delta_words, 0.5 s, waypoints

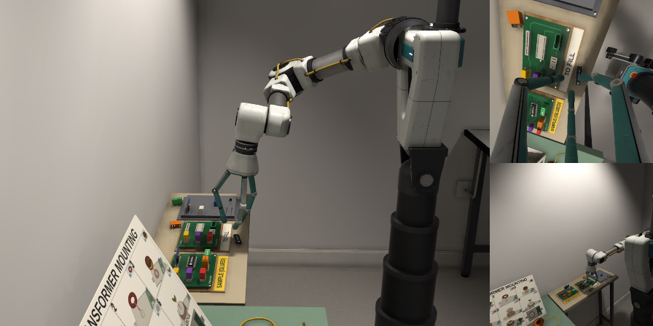R -31 675 1465, -16 99 -1, 95 15 -28, 34, tips 0 -24 199, 20 12 200, -20 12 199. Base. Camera 1537, 0 33 95, 100 0 0

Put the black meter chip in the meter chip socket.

R right 16 down 16 away 5 tipaway 3 ccw 27 tipright 6 open 1i501501500m500501500 B500499500
